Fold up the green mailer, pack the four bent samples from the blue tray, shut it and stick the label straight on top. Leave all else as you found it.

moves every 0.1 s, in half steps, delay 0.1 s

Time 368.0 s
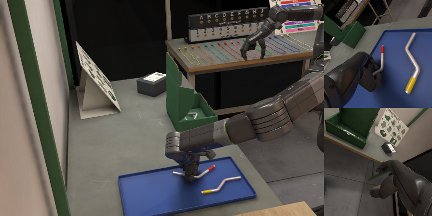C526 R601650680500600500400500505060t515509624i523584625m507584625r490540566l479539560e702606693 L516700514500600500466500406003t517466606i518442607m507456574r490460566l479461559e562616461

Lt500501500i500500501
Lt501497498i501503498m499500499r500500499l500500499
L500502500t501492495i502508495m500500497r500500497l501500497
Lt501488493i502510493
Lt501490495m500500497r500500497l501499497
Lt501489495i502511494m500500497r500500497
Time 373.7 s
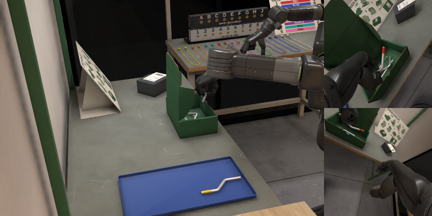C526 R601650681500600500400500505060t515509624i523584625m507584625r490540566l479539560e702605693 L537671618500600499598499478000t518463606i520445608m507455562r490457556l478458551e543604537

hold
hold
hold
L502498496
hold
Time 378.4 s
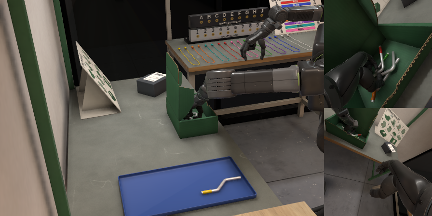C526 R601650681500600500400500505060t515509624i523584625m507584625r490540566l479539560e702607693 L520697614500600500598500478008t519470605i518440607m507455562r490457556l478458551e542621534

L501484498t500503501i500497501m500500501r500500501l500500501
L501466498t499506501i499494501m500501505r500502503l500502504
L499432497t498503501m500502507r500503504l500501503
L503406497t498499500m500502508r500502506l501502505e495446487
L519396498m500500506r500500504l500500503e497438492
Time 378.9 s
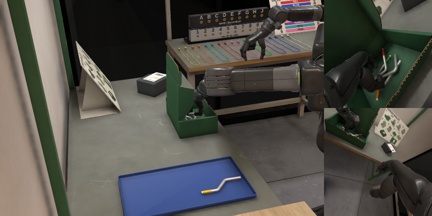C526 R601650681500600500400500505060t515509624i523584625m507584625r490540566l479539560e702607693 L520689614500600500598500478014t518474607i517435608m507457568r490460560l478459554e542618533

L545410498t500498500m500500504r500500502l500500503e500446496
L575434499r500500502l500500502e503460508
L593450494501502498500m500500502r500500502e503470503
L589472464501514498500r500500502e498478475
L573484428500526500500r500500502l501500501
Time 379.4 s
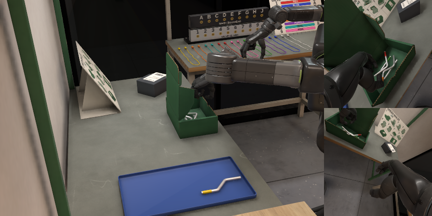C526 R601650681500600500400500505060t515509624i523584625m507584625r490540566l479539560e702607693 L535671614500600501597500477011t518472607i517434608m507457574r490460564l478460558e542606532

L551498398498532499500
L541498387498532499500
L532500383501530498500l500501501
L526500385501526498500e520498366
L517500387498522499500e529494364
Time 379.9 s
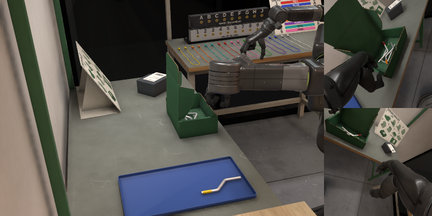C526 R601650681500600500400500505060t515509624i523584625m507584625r490540566l479539560e702607693 L546670589500600501589501454011t518472607i517434608m507457574r490460566l479461560e541604508

L503498392498518499500e542498365
L469494400e555504371
L439488408e561502381
L432490407e568504390
L447494399e578512393
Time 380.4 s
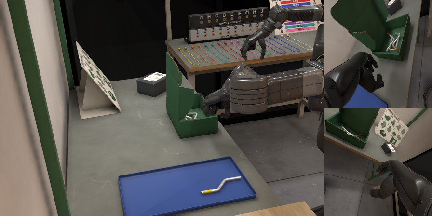C526 R601650681500600500400500505060t515509624i523584625m507584625r490540566l479539560e702607693 L541669564500600500583500445011t518472607i517434608m507457574r490460566l479461560e552604476

L462498390
L470498387
L479500383
L487500384
L499500383500498500500
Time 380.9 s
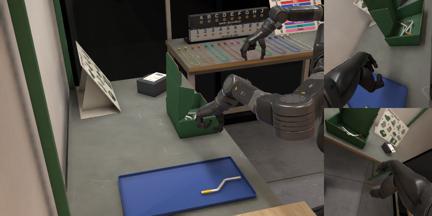C526 R601650680500600500400500505060t515509624i523584625m507584625r490540566l479539560e702606693 L533668537500600501584500445011t518472607i517434608m507457574r490460566l479461560e574609451

L507500384
L513508385e628546455
L514518388
L517536396
L515554406
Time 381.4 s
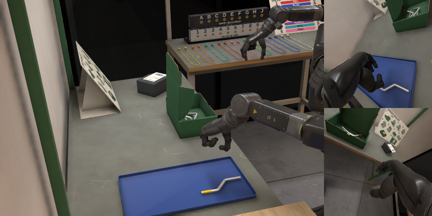C526 R601650680500600500400500505060t515509624i523584625m507584625r490540566l479539560e702607693 L536671509500600501584501446011t518472607i517434608m507457574r490460566l479461560e604619437

L510580441498498499500
L502594477e506504501
L498570499
L497532501
hold
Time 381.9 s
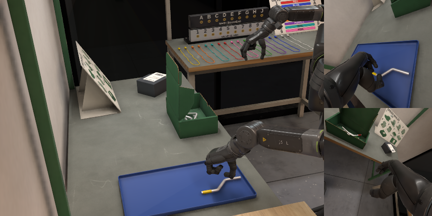C526 R601650680500600500400500505060t515509624i523584625m507584625r490540566l479539560e702607693 L537688499501600500584500446011t518472607i517434608m507457574r490460566l479461560e615622436

hold
hold
hold
L497498503
L494500504
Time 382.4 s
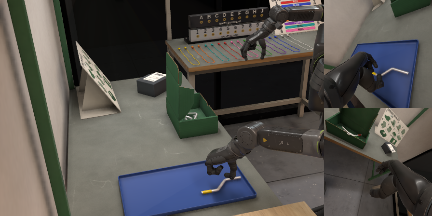C526 R601650680500600500400500505060t515509624i523584625m507584625r490540566l479539560e702607693 L538688499500600500584500446011t518472607i517434608m507457574r490460566l479461560e615622436

L494500504
hold
hold
L501520503500502500500
L500540504
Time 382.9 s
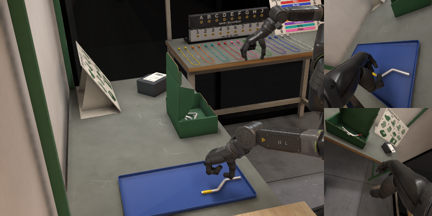C526 R601650680500600500400500505060t515509624i523584625m507584625r490540566l479539560e702607693 L537688499500600500584500446011t518472607i517434608m507457574r490460566l479461560e614621436

L500548504e473482501
L498540504e470480504
L499536502e472480503
L499530502e477484503
L499520502e484490501
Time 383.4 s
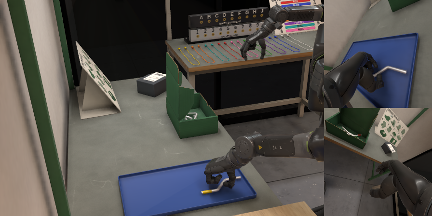C526 R601650680500600500400500505060t515509624i523584625m507584625r490540566l479539560e702607693 L537699500500600500584500446011t518472607i517434608m507457574r490460566l479461560e608618436

Le493496501
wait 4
L500500500
hold
hold
Lt500495500i501505500
hold
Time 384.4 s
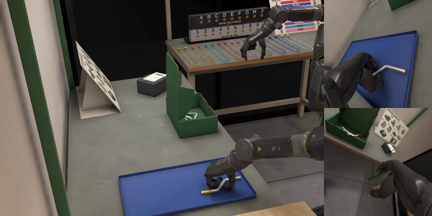C526 R601650680500600500400500505060t515509624i523584625m507584625r490540566l479539560e702607693 L537700500500600500584500446011t518471607i517435608m507457574r490460566l479461560e606617437

Li501505500
Li500505500
Lt500499500i500505500
L499502502t500498500i500505500
Lt500497500i501505500
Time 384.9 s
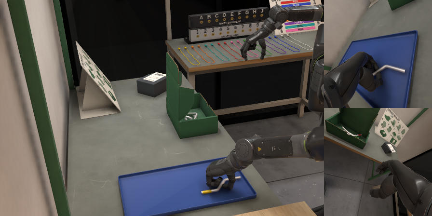C526 R601650680500600500400500505060t515509624i523584625m507584625r490540566l479539560e702607693 L537700500500600500584500446002t518466607i518443608m507457574r490460566l479461560e606617437

L500502500t500501500i500501500
Lt501496497i501504497m500500498r500500499l500500498
Lt501491495i501508495m500500497r500500497l501500497
Lt501488494i502510494m500500497
Lm500500497r500500497l501499497
Lt501489494i502511494m500500497r500500497
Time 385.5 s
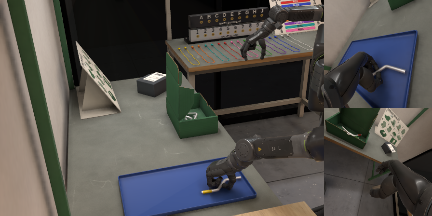C526 R601650680500600500400500505060t515509624i523584625m507584625r490540566l479539560e702607693 L538701500500600500584500446000t518464605i519445607m507457572r490460564l479461557e606617437

Lt501489495m500500497r500500497l500500498
Lm500500497r500500497l500500498
Lm500500497r500500497l500500498
hold
L497502501m500500497r500499498l500499498
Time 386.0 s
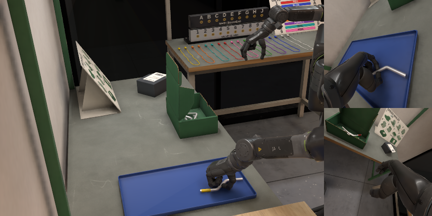C526 R601650680500600500400500505060t515509624i523584625m507584625r490540566l479539560e702607693 L538701500500600500584500446000t518464605i521445607m507456567r490460559l479460554e606617437

hold
hold
L497490501t502489495m500499498r499499499l500499499
L497478501
L497458503
L499442502i500511493m500499500r500499499
